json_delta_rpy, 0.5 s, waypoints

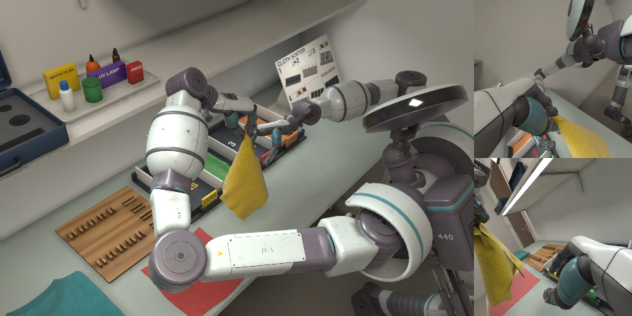R 602 45 175, -34 75 -56, 86 49 13, 35, tips 22 30 153, 30 85 154, 6 85 154. L 546 185 376, -8 -22 -97, 31 92 -24, 0, tips 18 -53 153, 32 -63 154, 5 -65 156. Base. Camera -143 965 1131, 53 -57 -63, -72 -69 2

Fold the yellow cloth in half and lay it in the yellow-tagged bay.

{"right": {"position": {"x": 2.1, "y": 9.5, "z": 1.8}, "rotation": {"roll": 0.3, "pitch": 8.4, "yaw": -9.2}, "thumb": {"thumb_x": 0.0, "thumb_y": 0.1, "thumb_z": 0.0}, "middle": {"middle_x": 0.0, "middle_y": 0.2, "middle_z": 0.1}}, "left": {"position": {"x": 6.4, "y": 1.3, "z": 0.1}, "rotation": {"roll": -0.6, "pitch": 0.1, "yaw": 4.7}, "thumb": {"thumb_x": 5.7, "thumb_y": -28.3, "thumb_z": -11.9}, "index": {"index_x": -2.8, "index_y": 14.9, "index_z": -7.4}, "middle": {"middle_x": 1.7, "middle_y": 12.9, "middle_z": -6.7}}, "base": {"forward": -0.1, "left": 0.0, "turn_left": 0.0}}
